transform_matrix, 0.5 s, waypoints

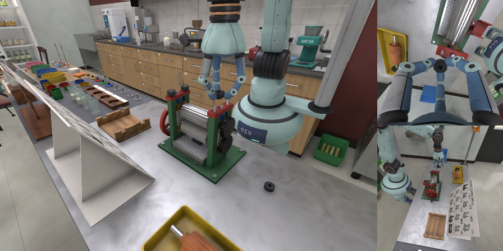R 404 48 265, -1 1 -100, -98 20 1, 22, tips 0 -19 146, 17 9 146, -16 10 146. Base. Camera 751 278 424, -61 -59 -52, -69 72 -1
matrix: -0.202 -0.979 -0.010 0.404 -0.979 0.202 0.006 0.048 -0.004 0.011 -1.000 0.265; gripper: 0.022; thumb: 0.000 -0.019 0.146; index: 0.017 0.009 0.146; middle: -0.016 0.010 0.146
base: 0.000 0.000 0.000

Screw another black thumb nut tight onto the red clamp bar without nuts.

matrix: -0.117 -0.993 -0.007 0.403 -0.993 0.117 -0.006 0.040 0.007 0.006 -1.000 0.265; gripper: 0.008; thumb: 0.000 -0.008 0.141; index: 0.005 0.001 0.139; middle: -0.003 0.003 0.139
